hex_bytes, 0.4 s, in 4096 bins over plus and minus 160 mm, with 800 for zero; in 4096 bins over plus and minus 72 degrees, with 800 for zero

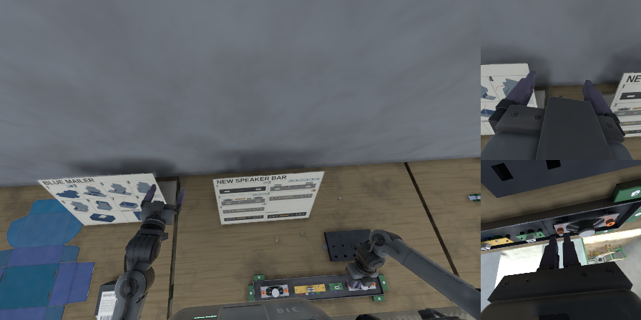R 489 888 -215, 4 78 -62, 100 0 6, 14. L -266 633 135, 0 46 89, 99 15 -8, 94. Base. Head -4 68. Camera 945, 0 93 38, 100 0 0

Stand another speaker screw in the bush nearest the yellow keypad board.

9C98A45288738B88ADC28800800800800800800000800800800800800
